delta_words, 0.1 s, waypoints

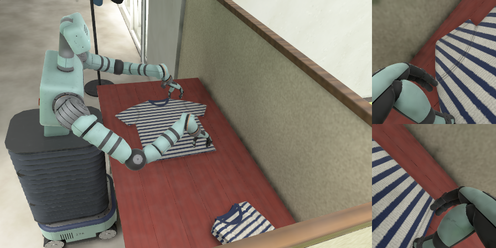R 186 978 1017, 0 100 0, 96 0 28, 52, tips 13 7 105, 18 72 106, 3 72 105. L 45 979 1425, 0 100 0, -96 0 -28, 53, tips 12 -7 105, 18 -72 106, 4 -72 105. Base. Camera 1818, 7 64 77, 99 -11 0

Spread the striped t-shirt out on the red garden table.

R down 14 away 2 tipaway 0 close 1t500499500i500500500m500500500 L down 14 near 2 tipaway 0 close 1t500500500i500500500m500500500 B499500500
